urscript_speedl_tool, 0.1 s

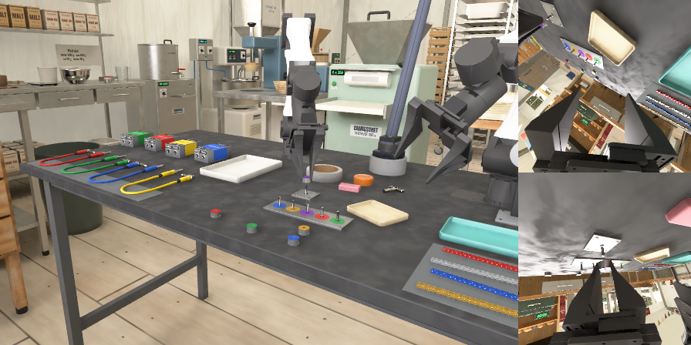R 111 261 861, 3 75 -66, 100 -1 4, 19. L 296 193 707, -72 67 -16, 57 44 -70, 75. Camera 308, 0 28 96, 100 -1 0

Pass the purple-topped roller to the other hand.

speedl(in_tool([-0.083, 0.004, -0.030, -0.27, -0.24, -0.28]), a=5) # right
rq_move(225) # right
speedl(in_tool([-0.057, -0.165, 0.133, 0.98, 0.38, -0.49]), a=5) # left
rq_move(0) # left
